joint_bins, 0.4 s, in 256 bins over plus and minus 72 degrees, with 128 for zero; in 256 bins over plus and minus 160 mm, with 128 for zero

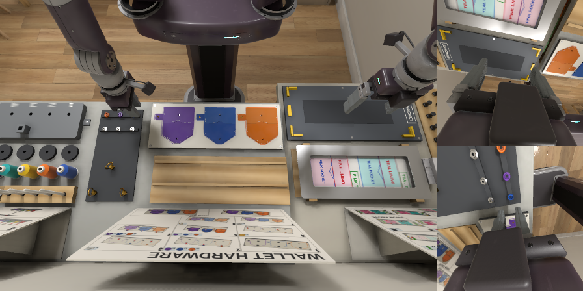R joints 7 13 34 120 3 12 79, 331 -220 67, 1 1 -100, -100 -1 -1, 24. L joints 35 20 16 100 0 45 -35, 378 412 177, 0 0 -100, 0 -100 0, 94. Torso joints 748. Base. Camera 654 41 682, -32 -1 -95, -1 100 0

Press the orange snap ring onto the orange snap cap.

159 133 125 120 130 134 96 65 128 128 128 128 128 128 128 255 128 128 128 128
